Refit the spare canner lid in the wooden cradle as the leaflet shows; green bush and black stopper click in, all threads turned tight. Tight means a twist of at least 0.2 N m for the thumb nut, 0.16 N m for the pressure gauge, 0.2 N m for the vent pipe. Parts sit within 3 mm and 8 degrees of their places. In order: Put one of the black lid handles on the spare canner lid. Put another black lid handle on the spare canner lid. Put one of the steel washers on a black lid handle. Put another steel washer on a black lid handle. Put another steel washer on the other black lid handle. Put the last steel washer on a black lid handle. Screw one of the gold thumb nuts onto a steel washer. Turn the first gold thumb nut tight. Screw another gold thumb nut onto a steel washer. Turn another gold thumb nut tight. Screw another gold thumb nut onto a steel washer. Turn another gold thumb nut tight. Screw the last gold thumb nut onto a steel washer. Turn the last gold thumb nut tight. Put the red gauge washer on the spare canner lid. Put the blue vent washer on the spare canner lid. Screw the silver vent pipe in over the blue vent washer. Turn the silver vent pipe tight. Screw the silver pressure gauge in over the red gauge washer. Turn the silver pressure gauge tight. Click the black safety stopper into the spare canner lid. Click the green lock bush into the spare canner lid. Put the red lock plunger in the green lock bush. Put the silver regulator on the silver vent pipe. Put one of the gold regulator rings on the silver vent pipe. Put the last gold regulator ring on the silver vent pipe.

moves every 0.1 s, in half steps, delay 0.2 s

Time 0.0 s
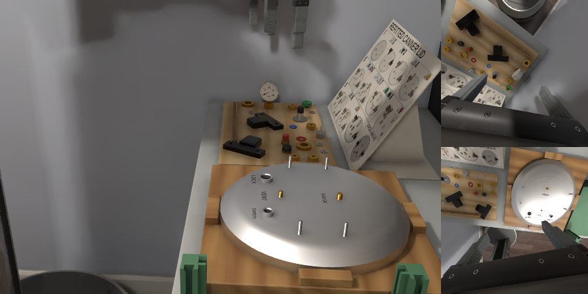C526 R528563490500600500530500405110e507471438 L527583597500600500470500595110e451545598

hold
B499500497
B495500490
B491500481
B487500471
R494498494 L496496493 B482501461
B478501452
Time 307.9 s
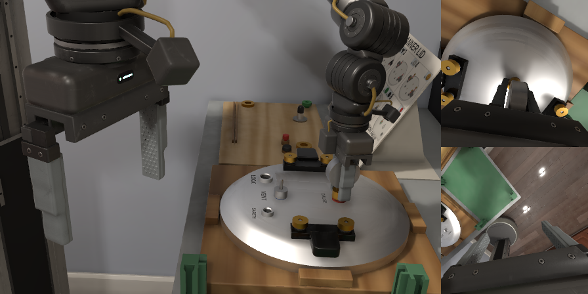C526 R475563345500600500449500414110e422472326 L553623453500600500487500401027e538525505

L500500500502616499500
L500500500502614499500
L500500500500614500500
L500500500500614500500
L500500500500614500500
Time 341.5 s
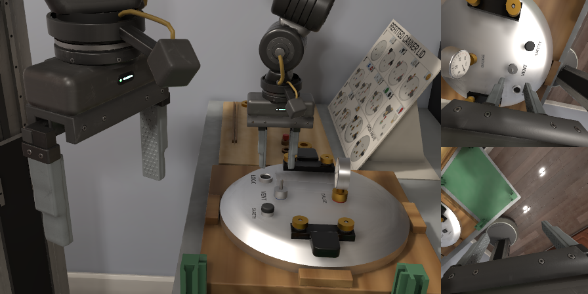C526 R475563345500600500449500414110e422472326 L527612466501600500400501506040e546512518

L535500638
L535500638e488472634
L533500639e478468630
L533500639
L536500640
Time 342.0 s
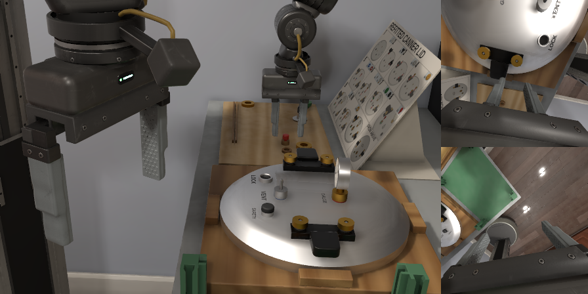C526 R475563345500600500449500414110e422472326 L536613501501600500400501506040e545506553

L536500640
L535498638
L535500638
L534500641
L534500641
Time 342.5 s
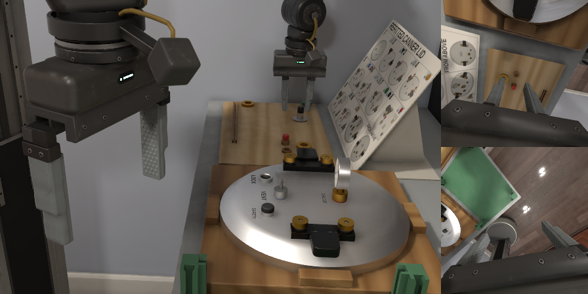C526 R475563345500600500449500414110e422472326 L546612539501600500400501506040e533499580

L534500641
L535500638500500500500
L535498638
L535498638
L536502637e490496511
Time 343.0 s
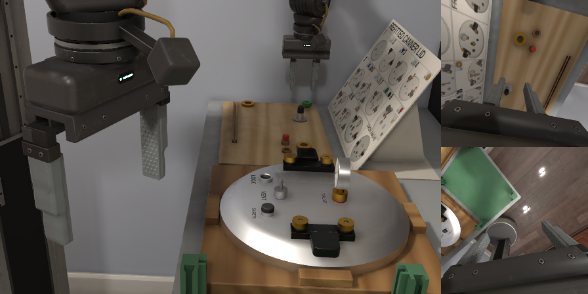C526 R475563345500600500449500414110e422472326 L553613570500600500400500506040e522494595

L534510634
L532522619
L524550593
L517570562
L507576531
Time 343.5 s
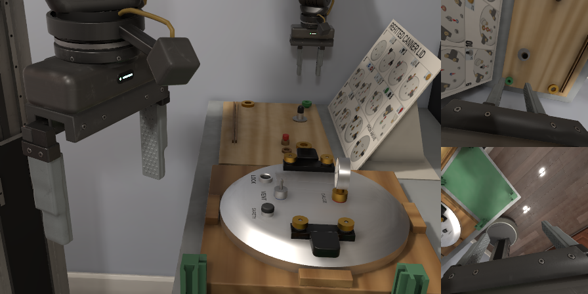C526 R475563345500600500449500414110e422471326 L562615602500600500400500506040e523498593

L501562509
L499542498
L499524498
hold
hold
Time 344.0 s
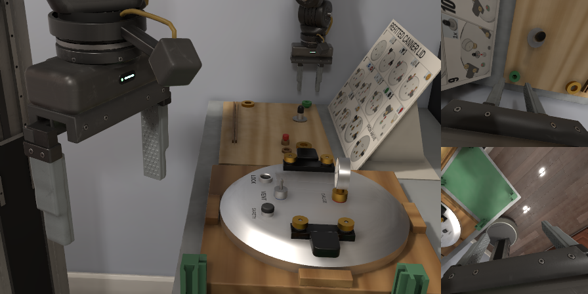C526 R475563345500600500449500414110e422471326 L564630608500600500400500506040e525513586

hold
hold
hold
L499516498
L501530497
L500534496
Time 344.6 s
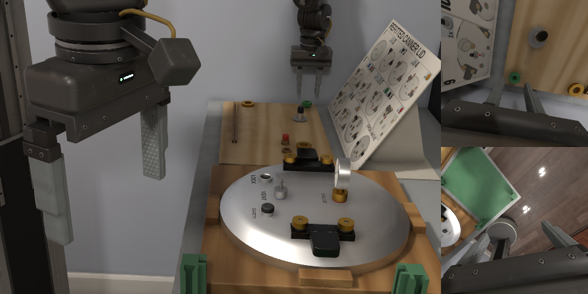C526 R475563345500600500449500414110e422471326 L564631608501600500400501506040e525514585

L502526499
L500522500
L502518499500502500500
L498510501
L500504500
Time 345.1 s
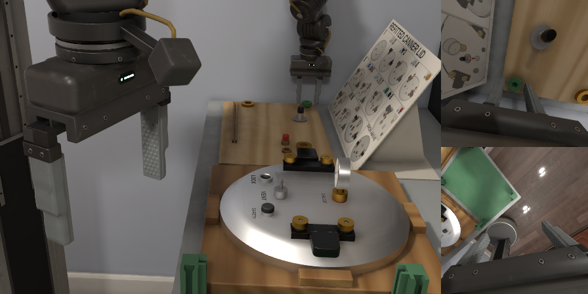C526 R475563345500600500449500414110e422471326 L564639608500600500400500506040e524523580

hold
L500500500500500500478
hold
hold
hold
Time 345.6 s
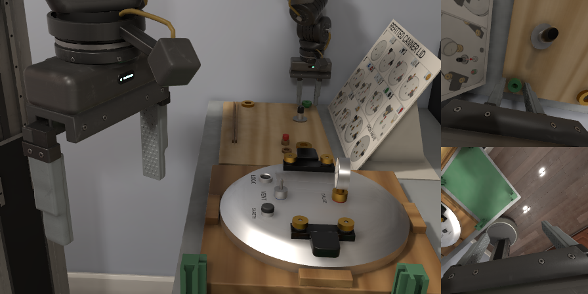C526 R475563345500600500449500414110e422471326 L564639608500600500400500507027e523524579

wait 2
L500488500
L500474500
L500454496
L494442483
L486444454
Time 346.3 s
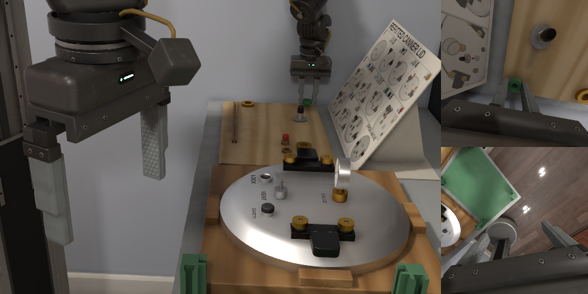C526 R475563345500600500449500414110e422471326 L564636608500600500400500506027e525517583

L476456426
L469468395
L462474376
L459480363
L459480363
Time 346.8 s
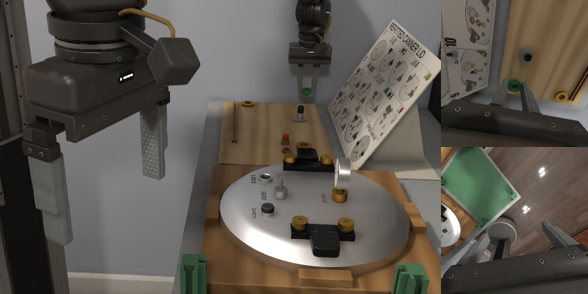C526 R475563345500600500449500414110e422471326 L558624588501600500400501507027e524501591

L459480363499498503500
L459480363e530498468
L459482363
L461480362
L459480363
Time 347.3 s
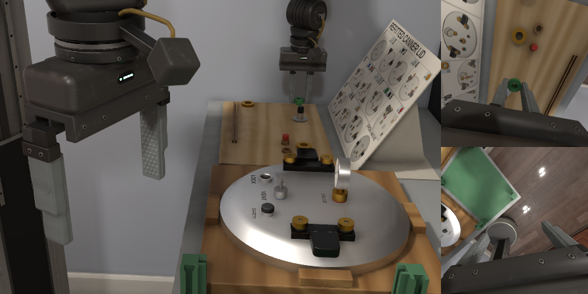C526 R475563345500600500449500414110e422472326 L548619558500600500400500506027e529499586

L459480363
L459480363
L459480363e549520400
L460480365e546520388
L459480363e544516375
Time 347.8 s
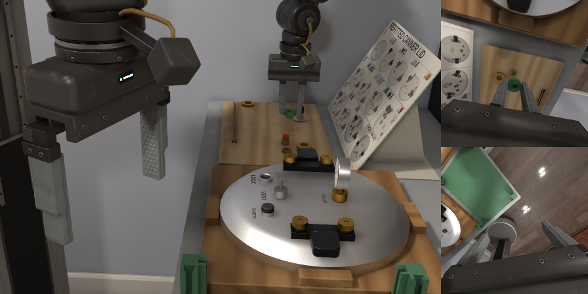C526 R475563345500600500449500414110e422472326 L537614520500600500400500506027e540504567

L458480362
L458480366
L462482371
L465488381
L470502404
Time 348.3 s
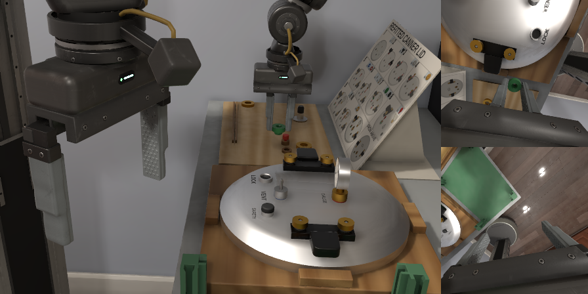C526 R475563345500600500449500414110e422472326 L527609487499600500400499506027e548508535

L478516429
L486522462
L495520484
L499512498
hold
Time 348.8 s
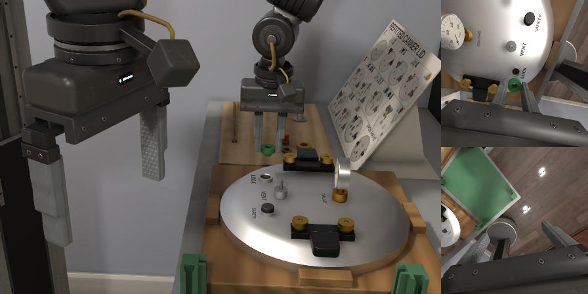C526 R475563345500600500449500414110e422472326 L522612471499600501400499506027e546513518

hold
hold
hold
hold
L501500502
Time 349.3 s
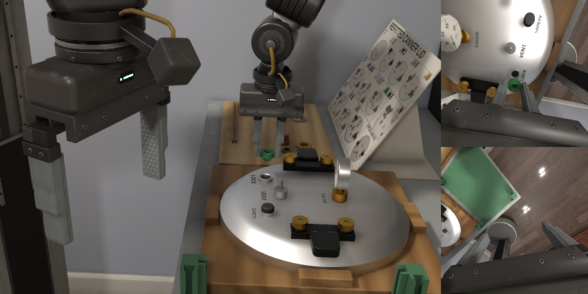C526 R475563345500600500449500414110e422472326 L522613471499600500400499506027e546513519

hold
hold
hold
L500516496
L499532491499500498500
L498540492
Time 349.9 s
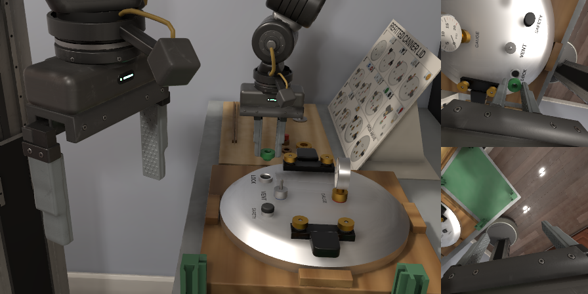C526 R475563345500600500449500414110e422472326 L522614471499600500400499506027e546514518

L500534496
L499520498
hold
L500500500
hold
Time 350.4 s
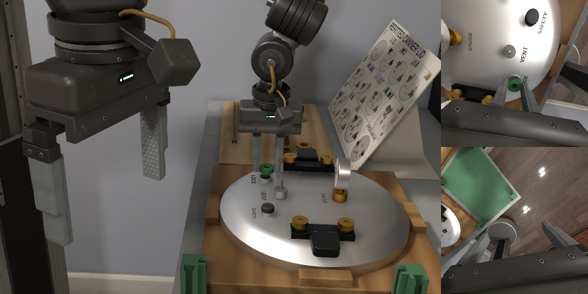C526 R475563345500600500449500414110e422472326 L522620470500600500400500506027e544518517

hold
L500502500
L501504502
L498508501
L498510501
L500510500
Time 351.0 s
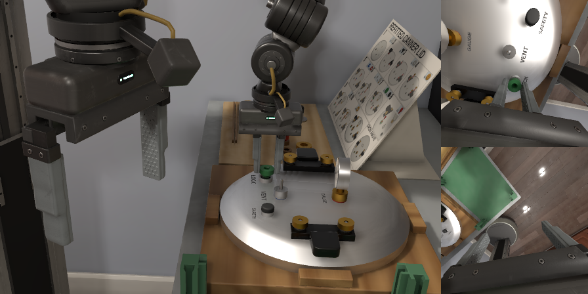C526 R475563345500600500449500414110e422472326 L522621470500600500400500506027e544519517

L500508500
L501506502
L500500500
hold
hold
hold
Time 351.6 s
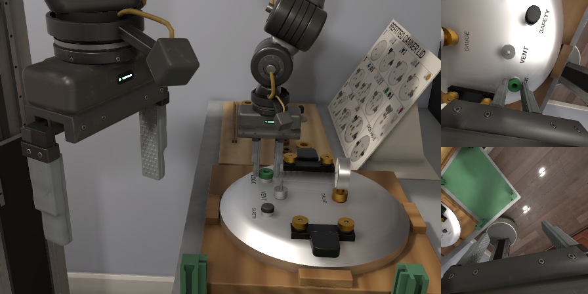C526 R475563345500600500449500414110e422472326 L522622470500600500400500506027e543520517

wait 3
L501504502501500502500
L501508502
L501512502
L501516502
L501520502
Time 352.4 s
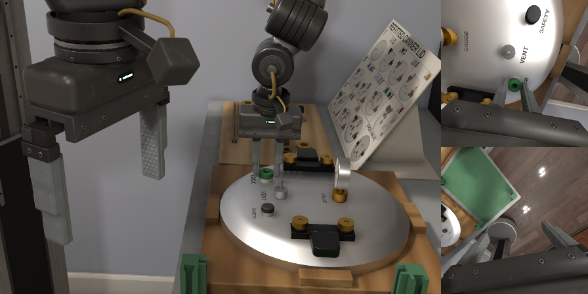C526 R475563345500600500449500414110e422471326 L522623470500600500400500506027e543520517

L501524502
hold
hold
hold
L501516502
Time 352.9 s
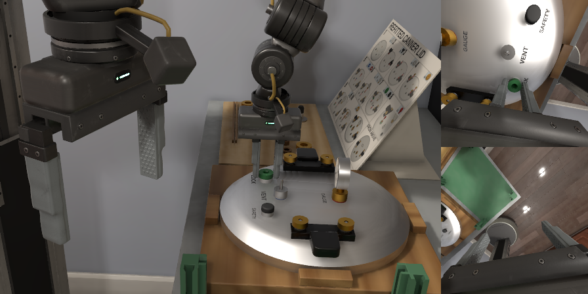C526 R474563345500600500449500414110e422472326 L522623470500600500400500506027e543520517

L501510502
L501506502
L501500502
L501498502
L501496502
hold
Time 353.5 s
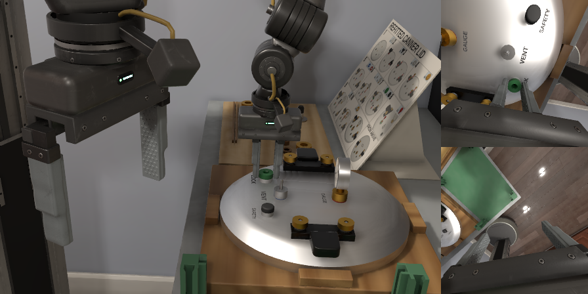C526 R475563345500600500449500414110e422472326 L522623470499600500400499506027e543520517

hold
L500500500
hold
hold
hold
L498500501500500500510
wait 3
L500494500
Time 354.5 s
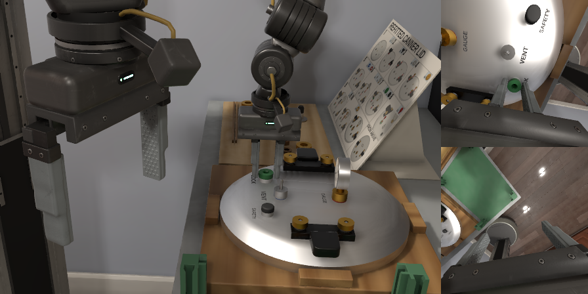C526 R475563345500600500449500414110e422472326 L522623470500600500400500506037e543520517

L503482501
L504470502
L503462510
L506466525500500500490
L512476547
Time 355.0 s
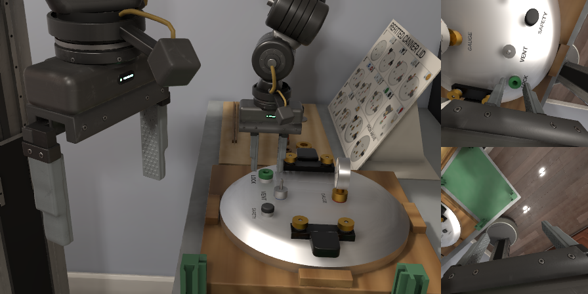C526 R475563345500600500449500414110e422472326 L522618471500600500400500506037e545517518

L519488573
L524498598
L527504614
L528510623
L529514625
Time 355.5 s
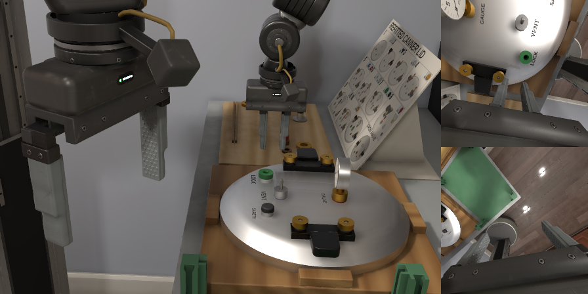C526 R475563345500600500449500414110e422472326 L528615492500600500400500506027e546512538

L531516628
L532518626e470476605
L532520626
L533520623
L528522616
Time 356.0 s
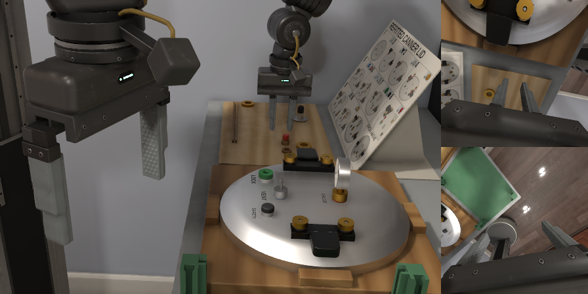C526 R475563345500600500449500414110e422472326 L536620524499600500400499506027e540507566

L526524604
L518530580
L513532553
L507530526
L503522510502500499500
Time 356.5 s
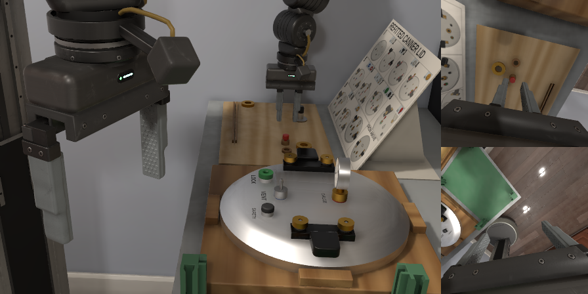C526 R475563346500600500449500414110e422472326 L541626544499600500400499506027e532506579

L500512500
hold
L500500500
hold
hold
L500516500
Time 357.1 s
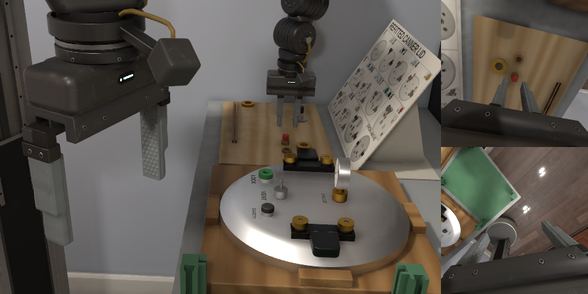C526 R475563345500600500449500414110e422472326 L541629545500600501400500506027e532508579

L498530501
L497532502
L498524501
L500520500
L500518500
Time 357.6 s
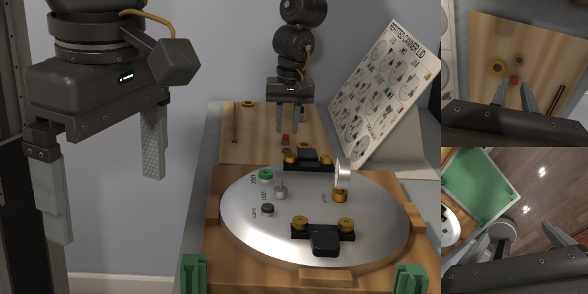C526 R475563345500600500449500414110e422472326 L541634545500600501400499506027e532511576

L500512500
hold
hold
L500500500500500500481
hold
hold
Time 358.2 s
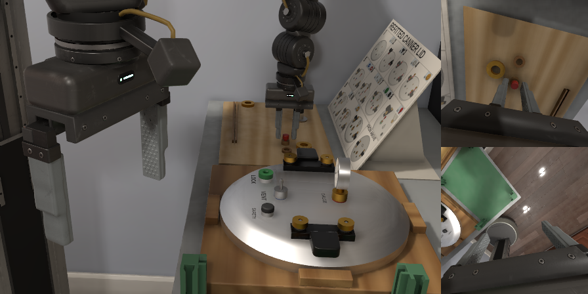C526 R475563345500600500449500414110e422472326 L541637545500600501400500506027e532513575

hold
hold
hold
L500486500
L499472498497500499500
L499460494
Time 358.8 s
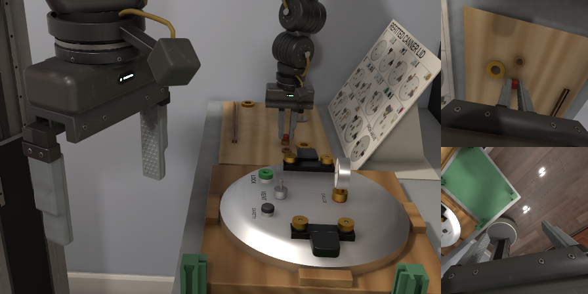C526 R475563345500600500449500414110e422472326 L541636545500600501400500506014e532513575

L495456484
L489456460
L484460435e521488473
L478460406
L475458389
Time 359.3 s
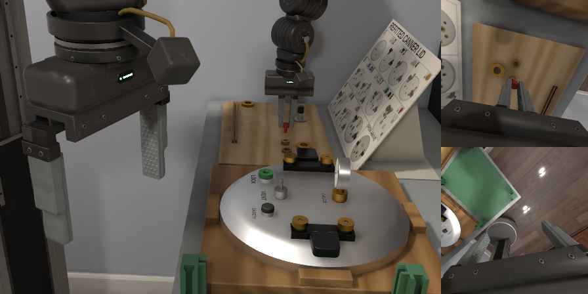C526 R475563346500600500449500414110e422472326 L539625536500600499400500506014e534508577

L470458380
L468458379
L469456376
L469456376e540500385
L469458376
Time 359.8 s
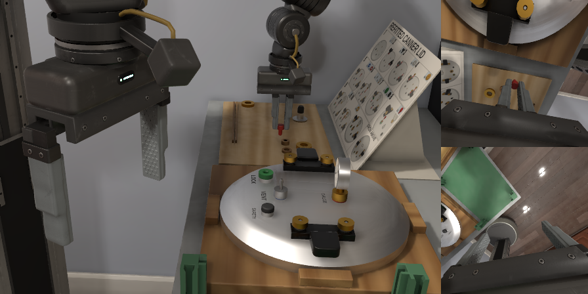C526 R475563345500600500449500414110e422472326 L531614506500600499400500506014e542509558

L468458379
L470462385
L473468397
L477484416
L483500438
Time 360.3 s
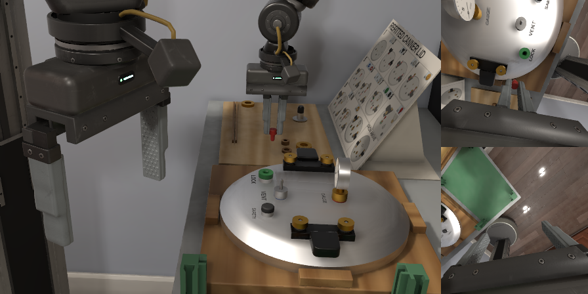C526 R475563345500600500449500414110e422472326 L524606480500600500400500506014e548508529

L492514463
L498520485
L499516498
hold
hold
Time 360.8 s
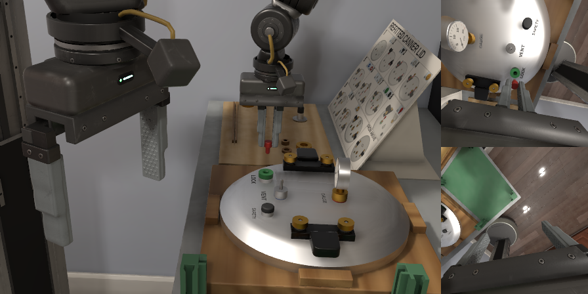C526 R475563345500600500449500414110e422472326 L522608471500600500400500506014e547511519

L500498500
hold
hold
hold
L501518497
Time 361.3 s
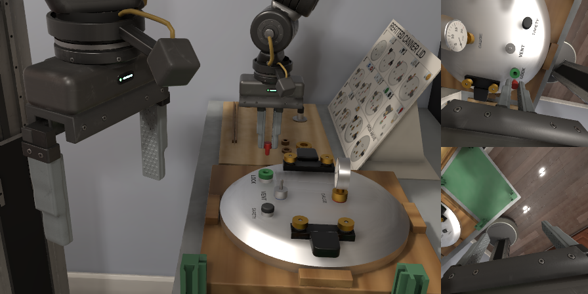C526 R475563345500600500449500414110e422472326 L522608471500600499400500506014e547511519

L499534494
L499540494
L500534496500500500500
L500520500
hold
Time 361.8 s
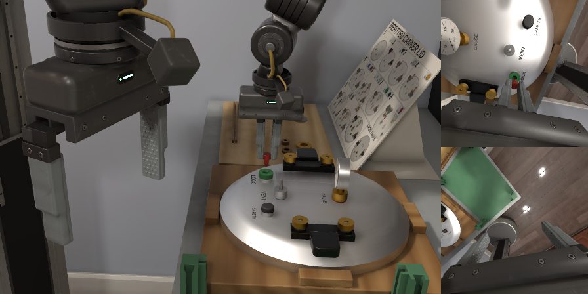C526 R475563345500600500449500414110e422472326 L522615470500600500400500506014e545515518

hold
L500500500
hold
L499502498
L499504498
L500508500502500499500
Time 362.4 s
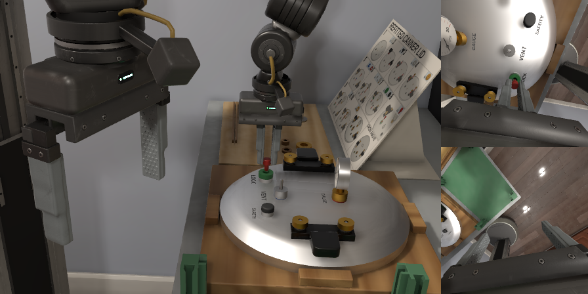C526 R475563345500600500449500414110e422472326 L522616470500600500400500506014e545516518

L500510500
L500510500
L500508500
L500510500
L500510500
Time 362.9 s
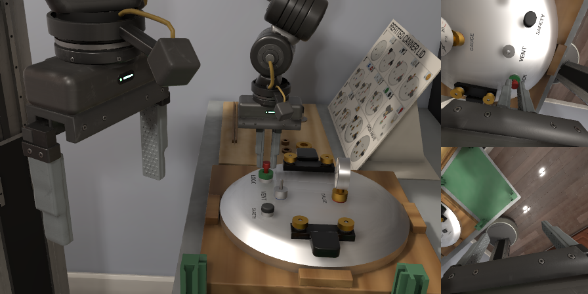C526 R475563345500600500449500414110e422472326 L522618470500600501400500506014e544518517

L500510500
L500510500
L500508500
hold
L500500500
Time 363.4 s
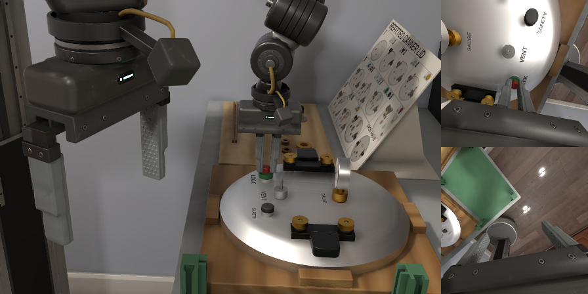C526 R475563345500600500449500414110e422472326 L522621470500600500400500506014e544519517

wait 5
L500500500500500500511
hold
hold
hold
L500496500
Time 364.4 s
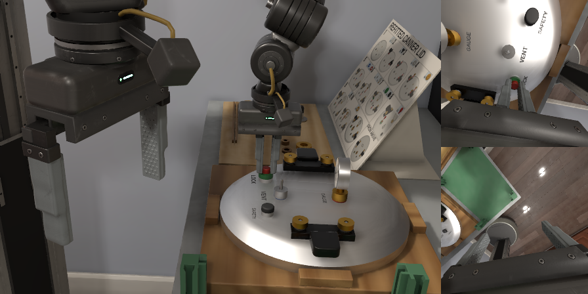C526 R475563345500600500449500414110e422472326 L522621470500600501400500506025e544519517

L500486500498500501500
L500474504
L504470518
L510472536500500500504
L521484565500498500500
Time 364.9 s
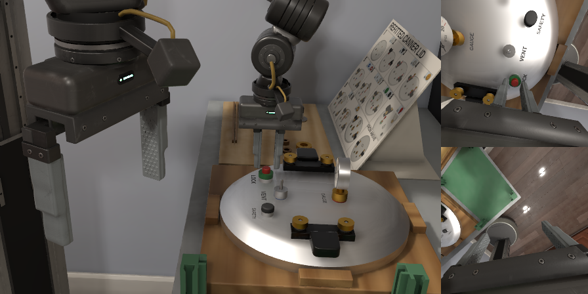C526 R475563345500600500449500414110e422472326 L522617471500600500400500506025e545516519

L526496592
L531506617500496500500
L537510630
L539510638500496500500
L540510639500496500500
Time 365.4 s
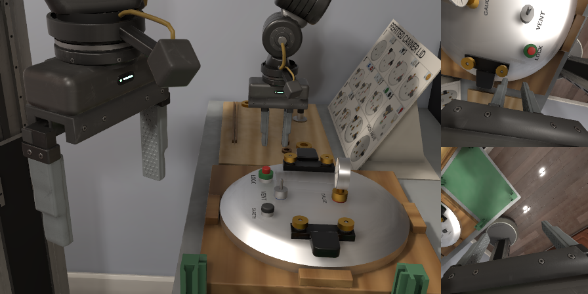C526 R475563345500600500449500414110e422472326 L529616494500600500400500504029e545512543

L539508638e466468621
L539510638500496500500e461466610
L540510639500496500500
L538510636500496500500
L539508638
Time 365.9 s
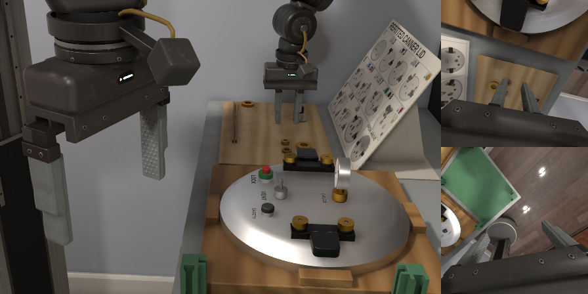C526 R475563345500600500449500414110e422472326 L539618528500600500400500501029e537505573

L541508637500496500500
L539510638
L538510636500496500500
L537510630
L534514617500496500500
